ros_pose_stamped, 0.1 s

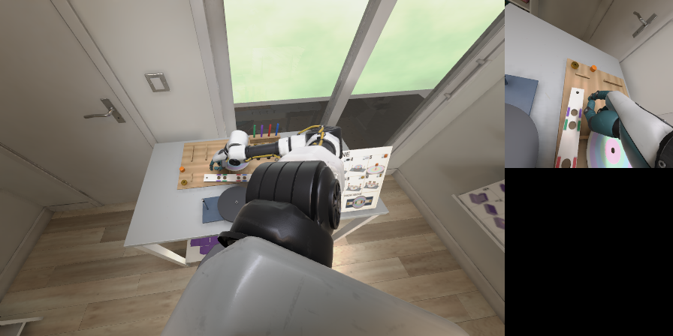R 340 -471 876, -10 1 -100, 99 5 -10, 0, tips 33 78 95, 29 110 121, 5 40 64, -10 38 59, -22 38 54. Base. Head -67 53. Camera 18 -74 1549, 23 -55 -80, -92 -39 0
pose: {position: {x: 0.3397, y: -0.4708, z: 0.8765}, orientation: {x: -0.688, y: -0.724, z: 0.030, w: 0.040}}
gripper: {position: 0.0000}
thumb: {thumb_x: 0.0331, thumb_y: 0.0781, thumb_z: 0.0948}
index: {index_x: 0.0289, index_y: 0.1101, index_z: 0.1214}
middle: {middle_x: 0.0050, middle_y: 0.0401, middle_z: 0.0642}
ring: {ring_x: -0.0096, ring_y: 0.0378, ring_z: 0.0586}
little: {little_x: -0.0217, little_y: 0.0379, little_z: 0.0540}
base: {forward: 0.0000, left: 0.0000, turn_left: 0.000}
head: {pan: -1.170, tilt: 0.926}

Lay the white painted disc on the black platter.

pose: {position: {x: 0.3357, y: -0.4808, z: 0.8730}, orientation: {x: -0.751, y: -0.658, z: 0.030, w: 0.044}}
thumb: {thumb_x: 0.0324, thumb_y: 0.0778, thumb_z: 0.0940}
middle: {middle_x: 0.0050, middle_y: 0.0392, middle_z: 0.0641}
ring: {ring_x: -0.0096, ring_y: 0.0370, ring_z: 0.0588}
little: {little_x: -0.0215, little_y: 0.0380, little_z: 0.0540}
base: {forward: -0.0001, left: 0.0000, turn_left: 0.000}
head: {pan: -1.169, tilt: 0.926}
